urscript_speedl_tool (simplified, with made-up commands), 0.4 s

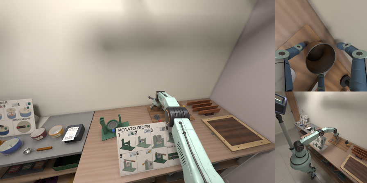R 200 676 790, -1 89 46, 86 -23 45, 96, tips 0 -56 147, 49 28 146, -48 28 146. Base. Camera 731, 0 53 85, 100 0 0

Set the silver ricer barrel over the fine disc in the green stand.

speedl(in_tool([-0.007, -0.003, 0.014, 0.00, 0.00, 0.00]), a=5)
rq_move(82)
set_thumb([0.000, 0.000, 0.000])
set_index([0.000, 0.000, 0.000])
set_middle([0.000, 0.000, 0.000])
set_base([0.000, 0.000, 0.000])
